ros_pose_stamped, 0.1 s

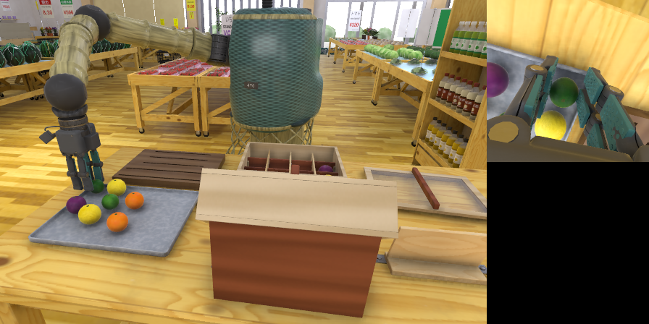R 869 -170 43, 0 0 -100, -96 -29 0, 36. Base. Camera 1325 509 423, -82 -40 -42, -44 90 0
pose: {position: {x: 0.8689, y: -0.1705, z: 0.0434}, orientation: {x: -0.804, y: 0.594, z: 0.002, w: 0.001}}
gripper: {position: 0.0359}
base: {forward: 0.0000, left: 0.0000, turn_left: 0.000}

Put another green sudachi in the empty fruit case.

pose: {position: {x: 0.8686, y: -0.1690, z: 0.0670}, orientation: {x: -0.804, y: 0.594, z: 0.002, w: 0.001}}
gripper: {position: 0.0346}
